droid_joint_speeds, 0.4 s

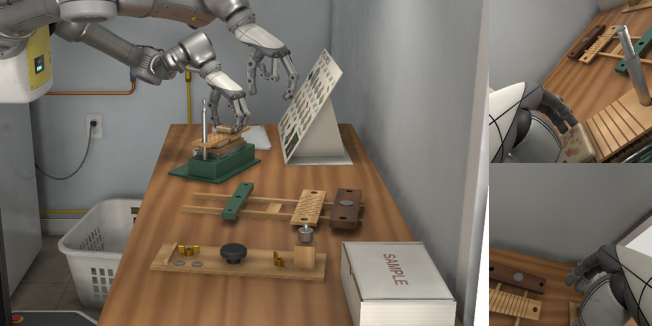R joints 91 69 -86 111 63 -81 97, 703 -297 301, 0 0 -100, 86 -51 0, 66, tips 12 10 134, 26 92 136, 7 92 135, -11 44 71. L joints 43 40 -50 122 37 -79 44, 599 84 122, 0 0 -100, -86 51 0, 49, tips 13 -17 134, 26 -82 135, 7 -83 135, -11 -47 60. Torso joints 730. Base. Camera 644 -1862 639, 0 95 -31, 100 0 0

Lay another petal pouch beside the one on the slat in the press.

[0.00, 0.00, 0.00, 0.00, 0.00, 0.00, 0.00, 0.36, 0.000, 0.000, 0.000, 0.000, 0.000, 0.000, 0.000, 0.000, 0.000, 0.000, 0.000, 0.000, 0.11, 0.08, 0.07, 0.25, 0.12, -0.24, 0.20, 0.44, -0.003, 0.009, 0.000, 0.000, -0.013, 0.000, 0.000, -0.014, 0.000, 0.000, 0.004, 0.013, 0.002, 0.000, 0.000, 0.000]
